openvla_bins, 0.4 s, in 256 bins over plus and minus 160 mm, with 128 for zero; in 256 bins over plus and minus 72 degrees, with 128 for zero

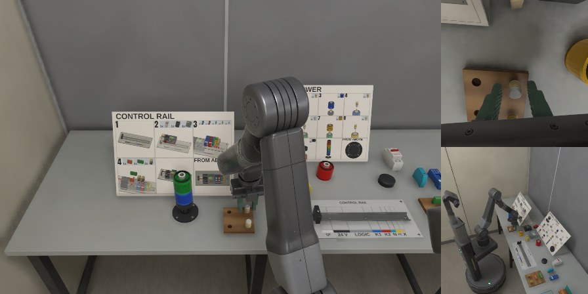R 89 201 1134, 0 77 64, 99 -11 13, 36. Base. Camera 918, 0 -77 -64

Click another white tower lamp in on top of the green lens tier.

128 130 130 128 128 128 26 128 128 128
